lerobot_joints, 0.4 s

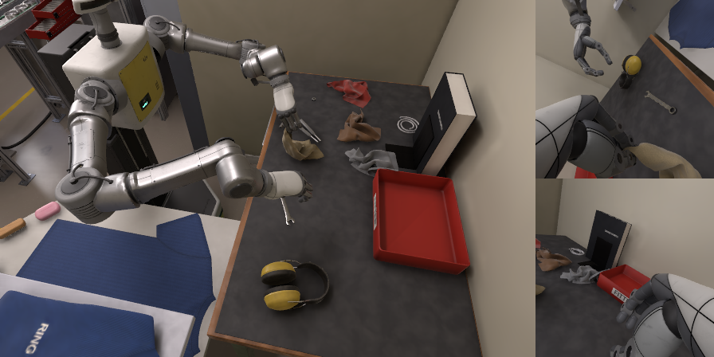R joints 68 78 -54 93 99 -49 15, 739 -367 1122, 7 30 -95, 94 31 17, 30, tips 15 27 134, 25 73 135, 6 74 135, -11 74 131. L joints 71 27 -47 101 56 -72 -4, 697 -72 1092, 39 2 -92, -24 97 -8, 0, tips 18 -46 134, 27 -54 136, 6 -50 135, -11 -52 132. Torso joints 714. Base. Camera 788 -873 1820, -14 61 -78, 98 21 -1
{"right_j1.pos": 67.7, "right_j2.pos": 77.6, "right_j3.pos": -53.8, "right_j4.pos": 92.9, "right_j5.pos": 98.6, "right_j6.pos": -49.3, "right_j7.pos": 15.3, "right_grip.pos": 29, "right_thumb_x.pos": 14.8, "right_thumb_y.pos": 27.4, "right_thumb_z.pos": 133.9, "right_index_x.pos": 24.6, "right_index_y.pos": 73.2, "right_index_z.pos": 135.0, "right_middle_x.pos": 6.5, "right_middle_y.pos": 73.8, "right_middle_z.pos": 135.0, "right_ring_x.pos": -11.2, "right_ring_y.pos": 74.1, "right_ring_z.pos": 131.5, "left_j1.pos": 70.7, "left_j2.pos": 27.1, "left_j3.pos": -46.7, "left_j4.pos": 101.0, "left_j5.pos": 56.4, "left_j6.pos": -72.5, "left_j7.pos": -4.5, "left_grip.pos": 0, "left_thumb_x.pos": 17.8, "left_thumb_y.pos": -45.9, "left_thumb_z.pos": 133.9, "left_index_x.pos": 26.8, "left_index_y.pos": -54.4, "left_index_z.pos": 135.8, "left_middle_x.pos": 5.7, "left_middle_y.pos": -50.1, "left_middle_z.pos": 134.8, "left_ring_x.pos": -11.0, "left_ring_y.pos": -51.7, "left_ring_z.pos": 131.7, "t1.pos": 714.3, "forward.pos": 0.0, "left.pos": 0.0, "turn_left.pos": 0.0}

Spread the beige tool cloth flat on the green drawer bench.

{"right_j1.pos": 67.7, "right_j2.pos": 77.6, "right_j3.pos": -53.8, "right_j4.pos": 92.9, "right_j5.pos": 98.5, "right_j6.pos": -49.3, "right_j7.pos": 15.3, "right_grip.pos": 29, "right_thumb_x.pos": 14.5, "right_thumb_y.pos": 27.3, "right_thumb_z.pos": 133.9, "right_index_x.pos": 24.6, "right_index_y.pos": 73.5, "right_index_z.pos": 134.7, "right_middle_x.pos": 6.5, "right_middle_y.pos": 73.2, "right_middle_z.pos": 135.2, "right_ring_x.pos": -11.3, "right_ring_y.pos": 74.4, "right_ring_z.pos": 131.5, "left_j1.pos": 68.6, "left_j2.pos": 24.3, "left_j3.pos": -49.0, "left_j4.pos": 103.2, "left_j5.pos": 52.7, "left_j6.pos": -72.7, "left_j7.pos": -0.1, "left_grip.pos": 0, "left_thumb_x.pos": 19.7, "left_thumb_y.pos": -62.7, "left_thumb_z.pos": 127.3, "left_index_x.pos": 22.3, "left_index_y.pos": -42.1, "left_index_z.pos": 130.7, "left_middle_x.pos": 6.3, "left_middle_y.pos": -46.7, "left_middle_z.pos": 132.5, "left_ring_x.pos": -11.0, "left_ring_y.pos": -52.1, "left_ring_z.pos": 131.8, "t1.pos": 714.3, "forward.pos": 0.0, "left.pos": 0.0, "turn_left.pos": 0.0}
